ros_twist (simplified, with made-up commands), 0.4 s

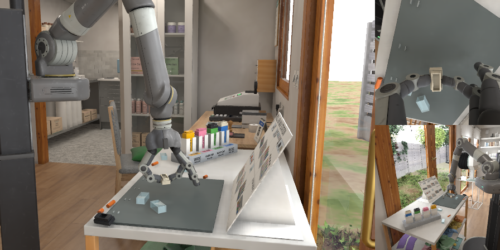R 343 -374 53, 6 -2 -100, 97 -22 6, 21, tips 0 -26 157, 30 94 176, 0 18 160, -30 95 176. Base. Camera -69 -1455 438, 41 90 -17, 91 -41 1

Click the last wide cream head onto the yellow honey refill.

twist: {linear: {x: 0.100, y: 0.146, z: 0.081}, angular: {x: -0.03, y: 0.01, z: -0.32}}
gripper: {position: 0.006}
thumb: {thumb_x: 0.000, thumb_y: 0.000, thumb_z: 0.000}
index: {index_x: 0.000, index_y: 0.000, index_z: 0.000}
middle: {middle_x: 0.000, middle_y: 0.000, middle_z: 0.000}
ring: {ring_x: 0.000, ring_y: 0.000, ring_z: 0.000}
cmd_vel: {linear: {x: 0.000, y: 0.000}, angular: {z: 0.000}}
